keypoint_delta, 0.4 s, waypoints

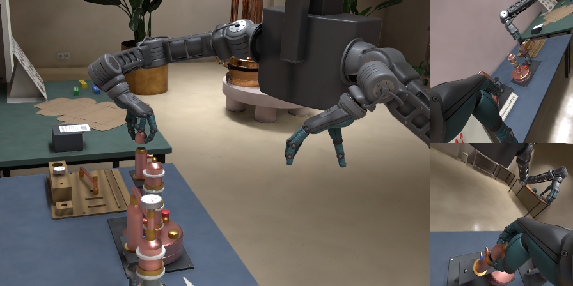R -191 552 1512, 3 100 0, 94 -2 -35, 29, tips 16 24 124, 24 69 125, 7 68 125, -10 42 56. L 254 454 1149, 0 100 0, 99 0 -16, 96, tips 15 12 123, 21 -106 124, 4 -106 125, -13 -107 122. Base. Camera 851, 2 35 94, 100 -5 0

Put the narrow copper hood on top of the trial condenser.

R500509500514500494487500504t501517496i499491498m500492497r500500500 L500500500 B500500500
